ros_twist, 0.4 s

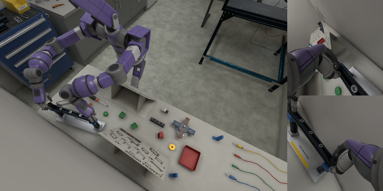R 652 -151 208, 0 -1 -100, 82 58 -1, 40, tips 15 19 124, 24 74 125, 7 75 125, -10 40 65. L 591 152 209, 0 0 -100, -8 -100 0, 39, tips 15 -20 124, 23 -74 125, 6 -74 125, -10 -40 66. Base. Camera 725 619 1063, -45 -25 -85, -50 87 1

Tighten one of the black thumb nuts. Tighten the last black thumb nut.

right_twist: {linear: {x: 0.003, y: -0.001, z: 0.000}, angular: {x: 0.00, y: 0.01, z: 1.33}}
right_gripper: {position: 0.029}
right_thumb: {thumb_x: 0.001, thumb_y: 0.014, thumb_z: 0.000}
right_index: {index_x: 0.000, index_y: -0.012, index_z: 0.000}
right_middle: {middle_x: 0.000, middle_y: -0.011, middle_z: 0.000}
right_ring: {ring_x: 0.000, ring_y: 0.000, ring_z: 0.000}
left_twist: {linear: {x: 0.002, y: 0.000, z: -0.001}, angular: {x: 0.00, y: 0.01, z: 1.33}}
left_gripper: {position: 0.029}
left_thumb: {thumb_x: 0.000, thumb_y: -0.011, thumb_z: 0.000}
left_index: {index_x: 0.000, index_y: 0.010, index_z: 0.000}
left_middle: {middle_x: 0.000, middle_y: 0.013, middle_z: 0.000}
left_ring: {ring_x: 0.000, ring_y: 0.000, ring_z: 0.000}
cmd_vel: {linear: {x: 0.000, y: 0.000}, angular: {z: 0.000}}
